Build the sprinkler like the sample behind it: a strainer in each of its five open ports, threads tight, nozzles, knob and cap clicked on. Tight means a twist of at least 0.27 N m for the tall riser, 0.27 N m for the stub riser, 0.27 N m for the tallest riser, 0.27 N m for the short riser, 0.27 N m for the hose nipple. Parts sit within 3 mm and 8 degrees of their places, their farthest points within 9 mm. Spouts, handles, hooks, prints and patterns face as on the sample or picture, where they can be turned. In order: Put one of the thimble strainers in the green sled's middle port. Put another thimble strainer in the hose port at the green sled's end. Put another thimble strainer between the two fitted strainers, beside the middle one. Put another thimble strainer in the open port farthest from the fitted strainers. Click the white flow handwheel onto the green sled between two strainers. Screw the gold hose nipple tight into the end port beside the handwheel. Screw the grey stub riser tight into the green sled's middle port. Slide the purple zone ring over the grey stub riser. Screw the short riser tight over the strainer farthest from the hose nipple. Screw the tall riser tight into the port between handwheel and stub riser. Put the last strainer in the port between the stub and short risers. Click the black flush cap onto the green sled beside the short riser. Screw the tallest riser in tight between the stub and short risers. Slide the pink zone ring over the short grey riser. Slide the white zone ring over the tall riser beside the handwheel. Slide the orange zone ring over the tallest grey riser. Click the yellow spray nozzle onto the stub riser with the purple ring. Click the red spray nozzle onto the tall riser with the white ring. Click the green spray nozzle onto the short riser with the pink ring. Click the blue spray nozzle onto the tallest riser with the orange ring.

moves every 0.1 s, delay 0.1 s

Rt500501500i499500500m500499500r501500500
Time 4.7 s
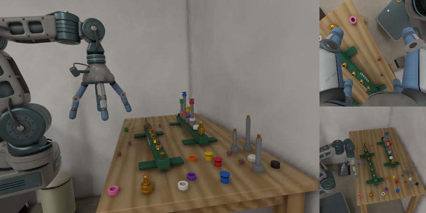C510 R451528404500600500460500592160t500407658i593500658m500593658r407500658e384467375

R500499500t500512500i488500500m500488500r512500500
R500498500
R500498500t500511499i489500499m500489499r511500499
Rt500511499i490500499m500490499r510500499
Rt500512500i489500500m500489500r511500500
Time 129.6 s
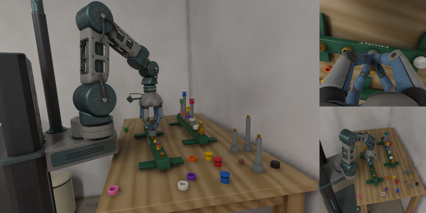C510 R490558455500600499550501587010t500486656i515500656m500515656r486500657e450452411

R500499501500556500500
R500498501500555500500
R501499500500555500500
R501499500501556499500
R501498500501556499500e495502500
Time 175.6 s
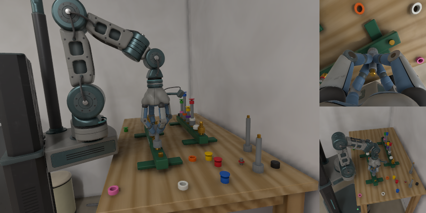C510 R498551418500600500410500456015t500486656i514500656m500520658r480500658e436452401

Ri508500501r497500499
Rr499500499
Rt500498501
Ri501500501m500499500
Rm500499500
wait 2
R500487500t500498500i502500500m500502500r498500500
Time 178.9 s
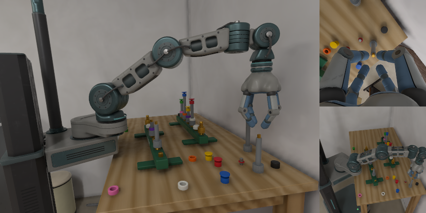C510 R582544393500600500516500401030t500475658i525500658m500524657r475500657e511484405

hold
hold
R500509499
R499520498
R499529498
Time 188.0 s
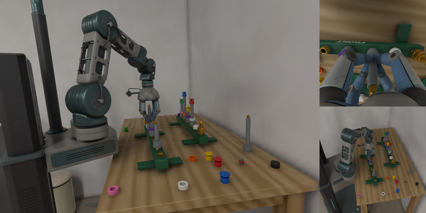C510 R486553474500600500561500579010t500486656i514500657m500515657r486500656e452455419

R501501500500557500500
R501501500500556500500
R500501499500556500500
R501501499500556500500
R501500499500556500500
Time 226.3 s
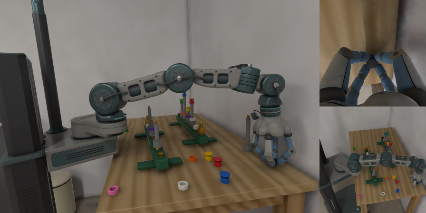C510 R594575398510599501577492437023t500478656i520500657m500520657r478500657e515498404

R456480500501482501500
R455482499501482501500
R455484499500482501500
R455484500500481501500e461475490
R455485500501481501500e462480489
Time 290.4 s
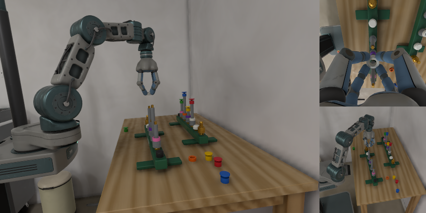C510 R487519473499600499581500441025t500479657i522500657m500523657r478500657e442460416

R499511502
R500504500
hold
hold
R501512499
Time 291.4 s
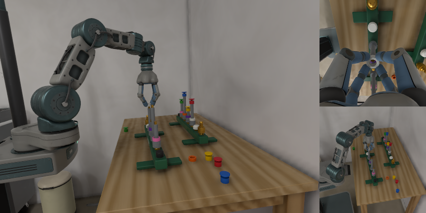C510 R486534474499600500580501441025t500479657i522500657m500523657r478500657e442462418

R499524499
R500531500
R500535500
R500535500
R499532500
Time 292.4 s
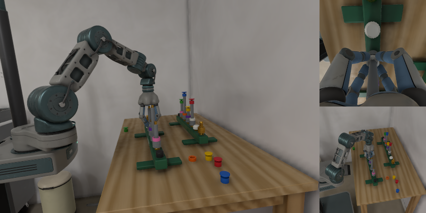C510 R486559474499600500580501441025t500479657i522500657m500523657r478500657e445467421

Rt500504498i494500497m500493497r506500497
Rt500501500i501500500m500501500r501500500
Rt500498500i502500500m500502500r498500500
Rt500496500i504500500m500504500r496500500
Rt500491500i507500500m500507500r492500500
Ri507500500
Rt500495500i504500500m500503500r496500500
Rt500499500
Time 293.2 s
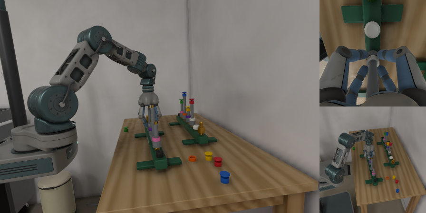C510 R486559474499600500580501441040t500470658i529500657m500530658r470500658e445467421

hold
hold
R500487500
R500472500
R501459499
R503451498
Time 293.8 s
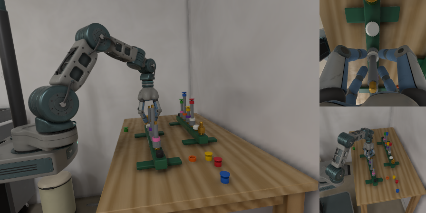C510 R486551474499600501580501441042t500469658i530500657m500531658r469500658e444465420

R507449492
R513454484
R522467474
R530482466
R534498462
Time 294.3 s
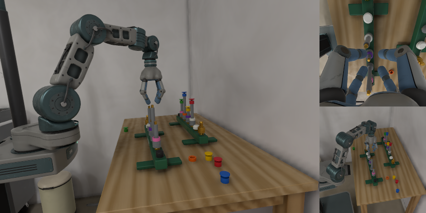C510 R493528465500600501581501441042t500469658i530500657m500531658r469500658e443460414

R534511461
R533520462
R532525463
R530529465e515512489
R529531467e515513489
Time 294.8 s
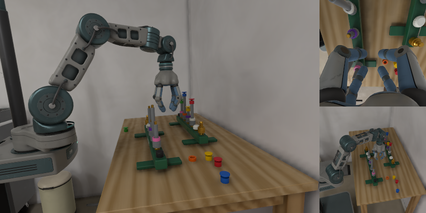C510 R511536444499600501580501441042t500469658i530500657m500531658r469500658e449462407

R528533468e516514490
R527535469e517514491
R525538471e518516492
R523539473e518518492
R520541476
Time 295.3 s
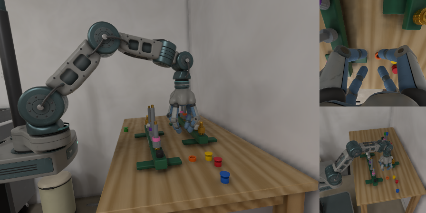C510 R524556426499600500580501441042t500469658i530500657m500531658r469500658e459471401

R517540480
R510534488
R504526496
R500514500
hold
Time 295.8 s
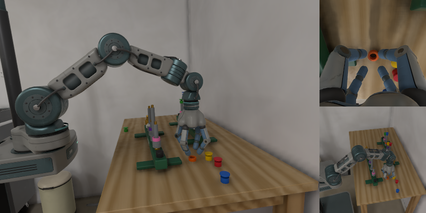C510 R530574419499600500580501441042t500469658i530500657m500531658r469500658e467480399

hold
hold
R501507499
R501515499
R501517499
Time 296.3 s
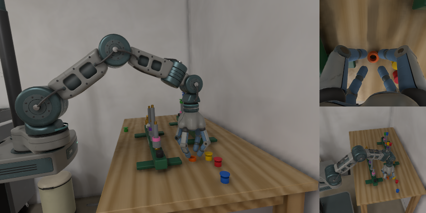C510 R530576418499600500580501441042t500469658i530500657m500531658r469500658e468481399

R500515500
R499509500
R500503500
hold
Rt500505500i495500500m500495500r505500500
hold
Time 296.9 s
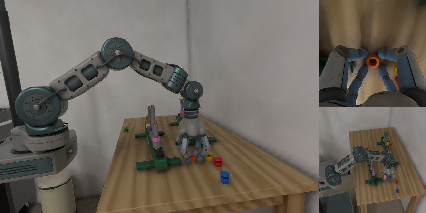C510 R530581418500600500580500441042t500469658i530500657m500530657r469500658e469483400

Rt500505500i495500500r505500500
Rt500505500i495500500m500495500r505500500
Rt500505500i495500500m500495500r505500500
Rt500505500i495500500m500495500r505500500
Rt500501500i499500500m500499500r502500500
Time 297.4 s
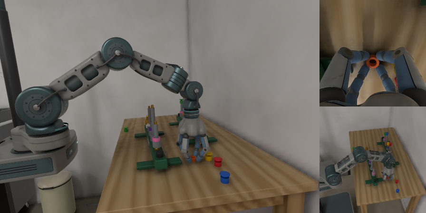C510 R531581418500600500580500441029t500477658i524500658m500524658r476500658e469483400

Rt500503498i495500498m500495498r505500498
Rt500506496i491500495m500490495r510500495
Rt500509496i487500494m500487494r513500494
hold
Rt500507497
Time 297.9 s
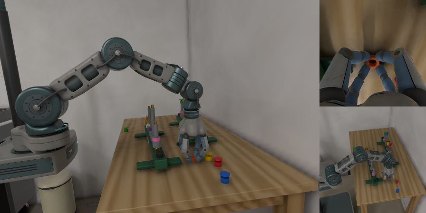C510 R531581418500600500580500441025t500478657i522500657m500523657r478500657e469483400

Rt500507497
hold
R499502500500500500500
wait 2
R498490501
R495477502
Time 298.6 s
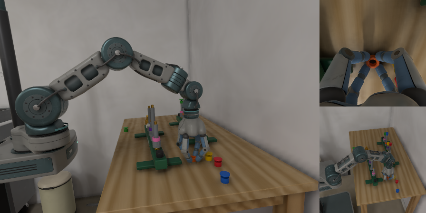C510 R530580418500600500580500441025t500478657i522500657m500523657r478500657e469482400

R490464505e483482496
R485457507e479479496
R481454508e478477497
R478454509e477478497
R477455510
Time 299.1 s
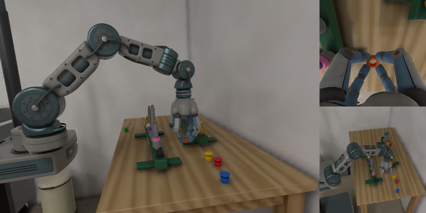C510 R523560422500600500580500441025t500478657i522500657m500523657r478500657e460473398

R476456511
R476456512
R475457512
R474457512
R473458512
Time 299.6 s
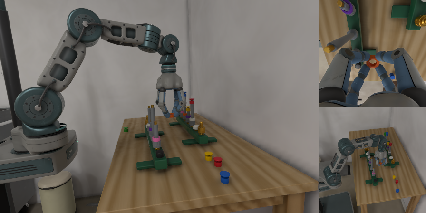C510 R510536428500600500580500441025t500478657i522500657m500523657r478500657e447462397

R473459512
R472460513
R473465512
R476474511
R484492508
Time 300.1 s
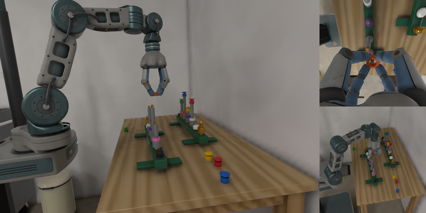C510 R496515435500600500580500441025t500478657i522500657m500523657r478500657e436456396

R492508504
R498510501
hold
hold
hold
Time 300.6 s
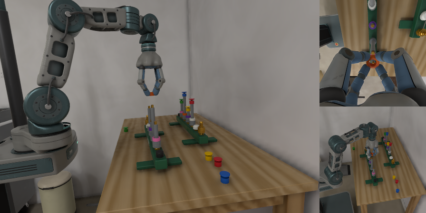C510 R493516437500600500580500441025t500478657i522500657m500523657r478500657e433455396

R500512500
R500524500
R501526500
R500523499
R499520499e502505498
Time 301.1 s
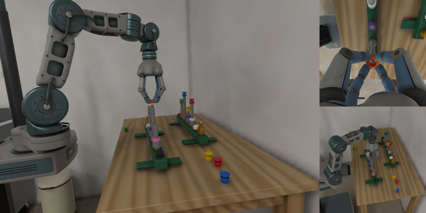C510 R493525437500600500580500441025t500478657i522500657m500523657r478500657e434455396

R500519500
R500525500
R500533501
R500536500
R500536499
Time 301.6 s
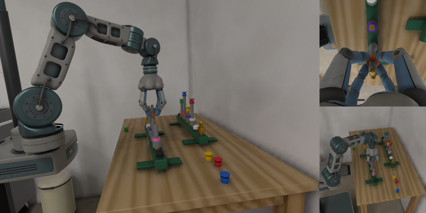C510 R493540437499600500580500441025t500478657i522500657m500523657r478500657e435458396

R500533500
R500528500
R500516500
hold
hold
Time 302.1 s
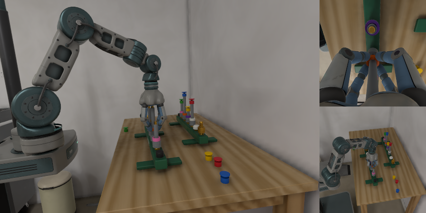C510 R493554437499600500580500441025t500478657i522500657m500523657r478500657e439460399

hold
Rt500505498i491500496m500491496r509500496
Rt500502500i497500499m500497499r503500499
Rt500499500i501500500m500501500r499500500
Rt500497500i503500500m500503500r497500500
Rt500495500i505500500m500505500r495500500
Rt500492500i508500500m500507500r493500500
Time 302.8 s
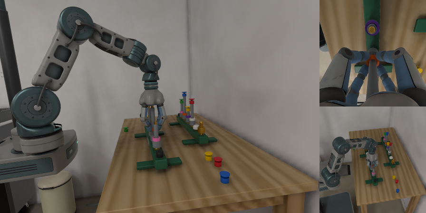C510 R493553437500600500580500441030t500476657i524500657m500525657r475500657e439460399

Rt500494500i506500500m500505500r495500500
Rt500497500
Ri501500500
hold
hold
R500487500
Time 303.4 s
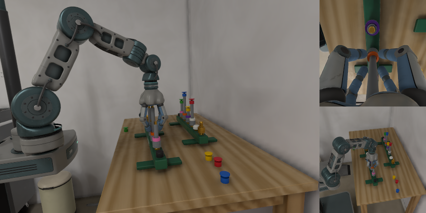C510 R493553437500600500580500441042t500469657i531500657m500531657r470500657e439460399

R500472500
R501458499
R503451499
R510450497500498500500
R518455495499497500500
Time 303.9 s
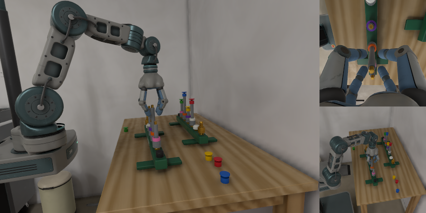C510 R494534437500600501581500441042t500469657i531500657m500531657r470500657e435457396

R530472491499496501500
R540491488500495501500
R546510486500494500500e533517507
R546523486500493500500
R543531486500494500500
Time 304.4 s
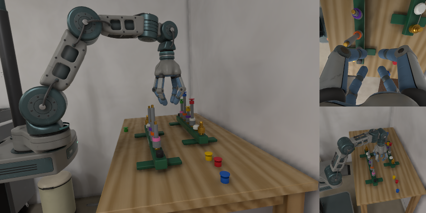C510 R513527430499600500586501449042t500469657i531500657m500531657r470500657e446460398

R541536488500495499500
R539539489500495499500
R537540489500495499500
R535543489500495499500
R533544490500495499500
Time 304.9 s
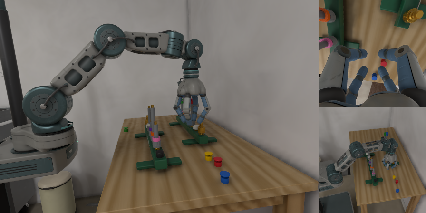C510 R534547423499600501591501458042t500469657i531500657m500531657r470500657e464473401

R529544491500496499500
R525543493500497499500e522530503
R516536495500498499500e514524501
R507527498e508515501
R502515499e502506500
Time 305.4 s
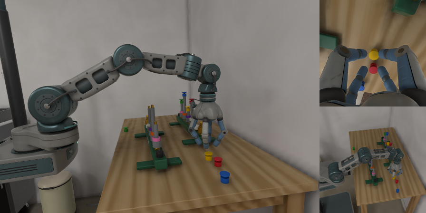C510 R546568418499600501593502463042t500469657i531500657m500531657r470500657e477488402

Re499502499
hold
hold
R501509501
R501519501
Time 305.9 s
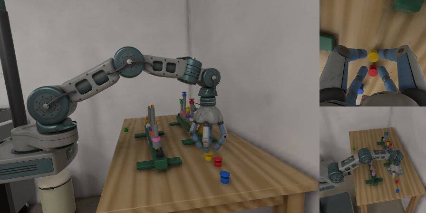C510 R546571418500600501593501463042t500469657i531500657m500531657r470500657e478490402

R501523501
R500521500
R500513500
hold
hold
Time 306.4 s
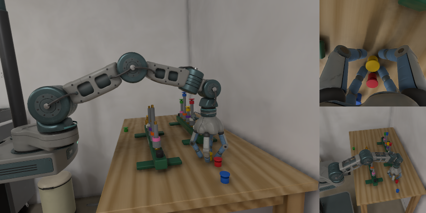C510 R546580418499600501593501463042t500469657i531500657m500531657r470500657e480494403

Rt500505500i495500500m500495500r505500500
hold
Rt500505500i495500500m500495500r505500500
Rt500505500i495500500m500495500r505500500
Rt500505500i495500500m500495500r505500500
Rt500505500i495500500m500495500r505500500
